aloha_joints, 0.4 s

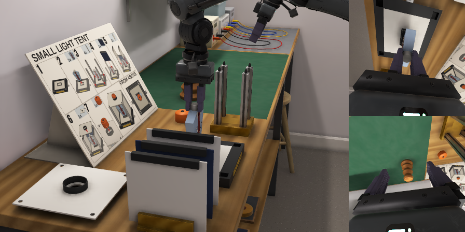R joints -18 14 -14 136 28 -94 -8, 366 -233 268, 37 1 -93, 0 100 1, 94. L joints 61 50 -85 92 -72 -19 38, 452 300 175, 1 0 -100, 100 0 1, 23. Torso joints 725. Base. Camera 151 1441 606, 28 -89 -36, -95 -30 -1
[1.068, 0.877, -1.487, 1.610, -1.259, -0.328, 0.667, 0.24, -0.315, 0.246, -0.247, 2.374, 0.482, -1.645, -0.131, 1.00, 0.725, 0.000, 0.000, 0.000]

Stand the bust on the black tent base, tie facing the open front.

[1.053, 0.870, -1.493, 1.590, -1.236, -0.333, 0.648, 0.00, -0.315, 0.246, -0.247, 2.374, 0.482, -1.645, -0.132, 1.00, 0.725, 0.000, 0.000, 0.000]
